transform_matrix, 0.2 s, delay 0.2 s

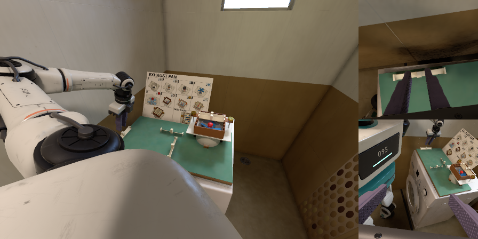R 335 -118 442, -26 77 -58, 92 38 8, 128. L 100 713 92, -23 22 -95, 69 73 0, 28. Base. Head 63 36. Camera 110 78 537, 37 72 -58, 89 -46 0
right matrix: -0.284 0.923 -0.260 0.335 0.517 0.375 0.769 -0.118 0.808 0.084 -0.583 0.442; gripper: 0.128
left matrix: -0.688 0.687 -0.234 0.100 0.652 0.727 0.215 0.713 0.318 -0.005 -0.948 0.092; gripper: 0.028
base: 0.000 0.000 0.000
head: 1.095 0.624

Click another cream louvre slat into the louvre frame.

right matrix: -0.284 0.923 -0.260 0.335 0.517 0.376 0.769 -0.118 0.808 0.084 -0.583 0.442
left matrix: -0.687 0.689 -0.231 0.101 0.654 0.725 0.218 0.712 0.317 -0.001 -0.948 0.086
